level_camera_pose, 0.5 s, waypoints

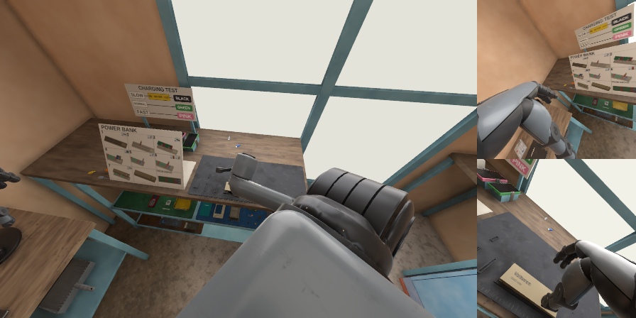R 23 585 415, 2 100 -1, 14 1 99, 66, tips 17 5 124, 27 88 125, 6 88 124, -13 40 67. L -466 291 148, 0 100 0, 70 0 -72, 96, tips 17 13 122, 29 -106 123, 6 -107 125, -18 -107 121. Base. Head -44 49. Camera 1579, 0 75 66, 100 0 0
R506646354502600499514501599066t500500500i500500500m500500500r500500500 L383573287500600500570500428096t500500500i500500500m500500500r500500500 B500500500 E500500

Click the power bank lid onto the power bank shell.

done
